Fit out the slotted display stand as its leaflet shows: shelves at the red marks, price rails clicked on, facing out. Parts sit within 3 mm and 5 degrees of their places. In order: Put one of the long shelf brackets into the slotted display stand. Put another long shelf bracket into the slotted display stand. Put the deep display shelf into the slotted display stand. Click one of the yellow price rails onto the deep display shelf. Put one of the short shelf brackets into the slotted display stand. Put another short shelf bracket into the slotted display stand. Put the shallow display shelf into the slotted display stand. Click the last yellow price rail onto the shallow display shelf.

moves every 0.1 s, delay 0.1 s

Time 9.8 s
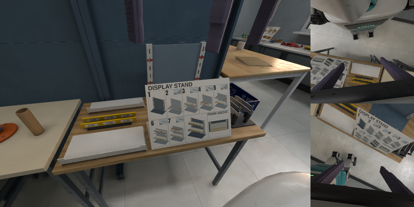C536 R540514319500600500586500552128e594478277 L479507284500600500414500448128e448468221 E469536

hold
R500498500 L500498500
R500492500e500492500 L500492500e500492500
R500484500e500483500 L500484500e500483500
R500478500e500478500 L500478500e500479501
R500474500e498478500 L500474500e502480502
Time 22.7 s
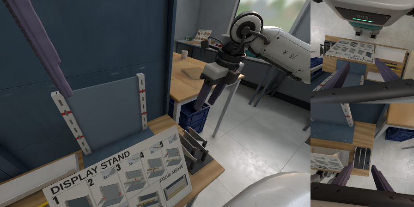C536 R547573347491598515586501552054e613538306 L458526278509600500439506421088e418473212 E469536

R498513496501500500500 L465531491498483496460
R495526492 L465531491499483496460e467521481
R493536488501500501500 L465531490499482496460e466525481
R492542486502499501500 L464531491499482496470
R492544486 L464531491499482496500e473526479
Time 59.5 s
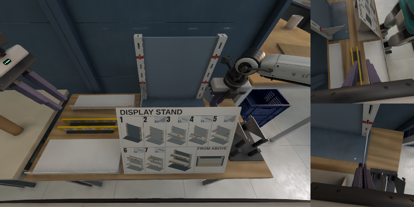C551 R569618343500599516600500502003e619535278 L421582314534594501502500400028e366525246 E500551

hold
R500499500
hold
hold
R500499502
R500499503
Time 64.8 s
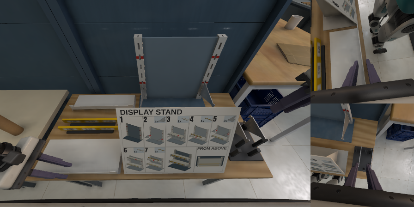C551 R600582311500598518600500502028e638533236 L418630273534594501502500400028e364541209 E500551

L499515500e497493513
L499520500e497492518
L500521500e497494518
L500518501e498496517
L500515500e498497514
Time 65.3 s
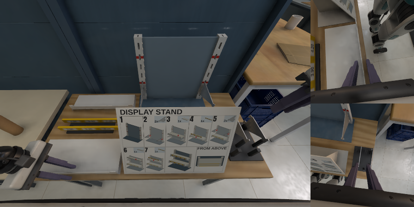C551 R600582311500598517600500502028e638533236 L417639273534594500501500400028e363538215 E500551

L500509500
hold
hold
L500499500500500500472
hold
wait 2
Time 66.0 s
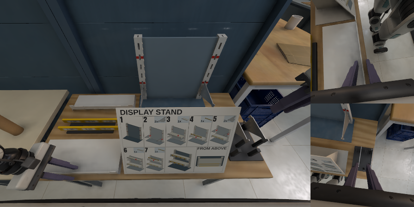C551 R600582311500598517600500502028e638533236 L417642273534594501501500400028e362537219 E500551

hold
hold
hold
hold
L499488500
L498475504
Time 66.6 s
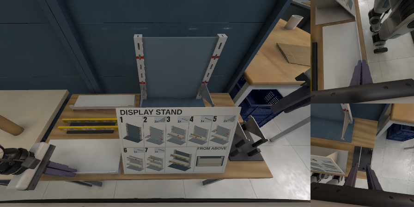C551 R600582311500598517600500502028e638533236 L417642273534594500501500400003e363537219 E500551

L496466518
L494461529501500500500
L496463540
L502468545
L507471546
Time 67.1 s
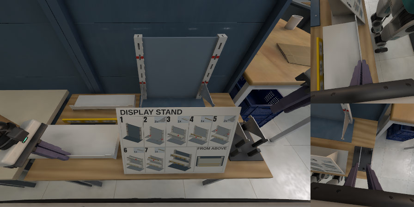C551 R600582311500598518600500502028e638533236 L415624287534594499501498400003e362537221 E500551

L512470546
L518468542
L524466536
L531465528
L537466523e510488532
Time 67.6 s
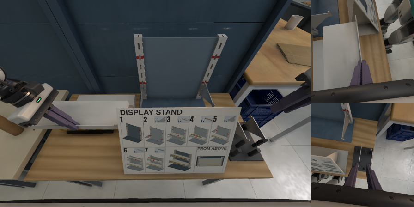C551 R600582311500598517600500502028e638533236 L425607309534594499501498400003e364535243 E500551

L542472519e512486533
L547478517e516488536
L550485514e519489536
L552489514502500499500
L552494513
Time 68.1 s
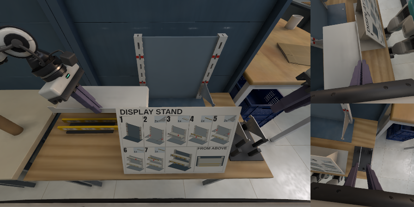C551 R600581311500598517600500502028e638533236 L447595318533594499502498400003e373528264 E500551

L553495513
L553497511
L553497510
L554497510e537495530
L554498510e541494528
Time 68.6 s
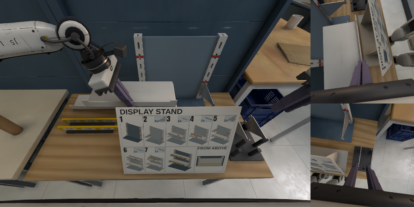C551 R600581311500598517600500502028e638533236 L479593325533594499502498400003e390525285 E500551

L553499509e542494524
L553499510
L553499511
L552502512
L548508516
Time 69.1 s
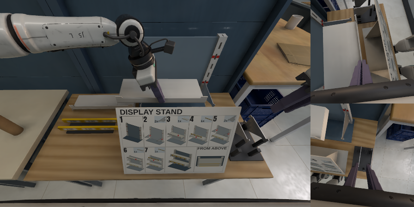C551 R600582311500598517600500502028e637533236 L509594330533594499502498400003e416524299 E500551

L542512519
L528516517
L514517513
L504511508
hold
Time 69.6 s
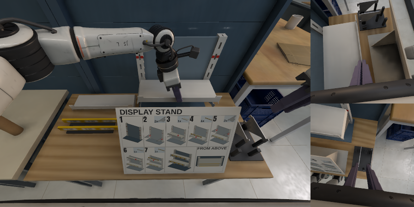C551 R600582311500598517600500502028e637533236 L526603338534594499501499400003e437530303 E500551

L498499502
hold
L499499501502500500500
L499502502
L499505503502500499500
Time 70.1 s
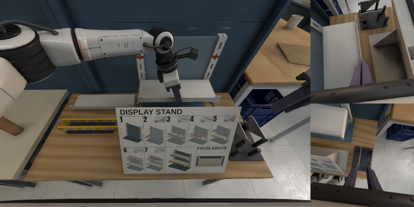C551 R600582311500598517600500502028e637533236 L526603339534594500502500400003e437531303 E500551

L499507504503499499500
L499508504
L499508503
L500507502
L500506501
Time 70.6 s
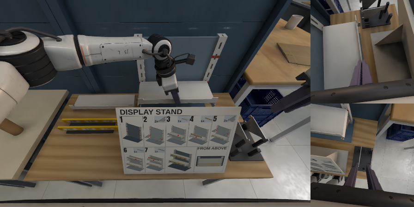C551 R600582311500598517600500502028e637533236 L525608341535594502502501400003e436533303 E500551

L500504501502500500500
hold
hold
L499501501
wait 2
L500500501
L500501501500500500525
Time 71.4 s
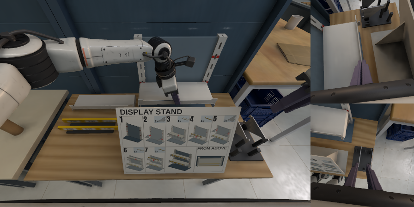C551 R600582311500598518600500502028e638533236 L525610341534594503502502400003e437534304 E500551

hold
hold
hold
hold
L500499500
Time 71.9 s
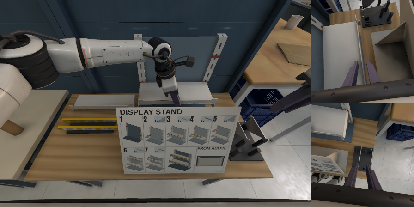C551 R600582311500598517600500502028e638533236 L525610341534594502502502400028e437534304 E500551

hold
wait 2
L500485500
L497471500
L485469498
L470475495
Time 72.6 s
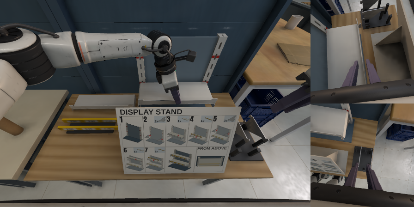C551 R600582311500598517600500502028e637533236 L524604341534594503502502400028e436531303 E500551

L457483494e457487492
L449491493e453491489
L446496492e453495486
L446500492
L446503492
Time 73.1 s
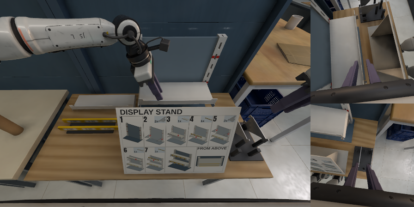C551 R600582311500598518600500502028e638533236 L501595337535594503503503400028e413525298 E500551

L446506492
L447510492498501501500
L447513492
L448515492
L449517492
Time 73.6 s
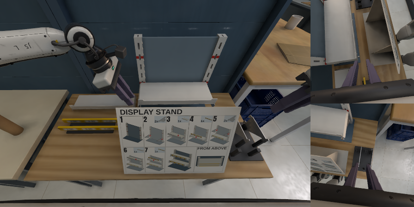C551 R600582311500598518600500502028e638533236 L475598333535594502502502400028e390529285 E500551

L449518493e473505471
L449519492
L450518493
L450520492
L451522492
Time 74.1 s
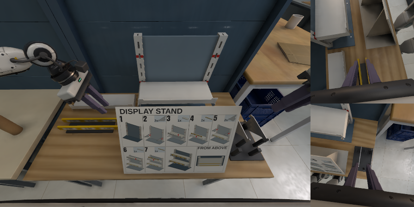C551 R600581311500598518600500502028e637533236 L446607329535594502502501400028e375532268 E500551

L452524493
L456528494
L463532494499500501500e495504489
L476531496
L489526499
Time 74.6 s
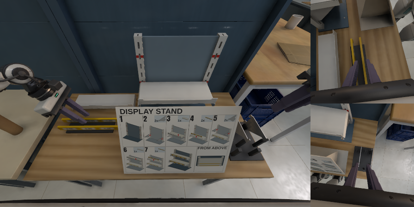C551 R600581311500598518600500502028e638532236 L421621325535594501502501400028e369537257 E500551

L497515500
L500504500
hold
L500500500
L500501501
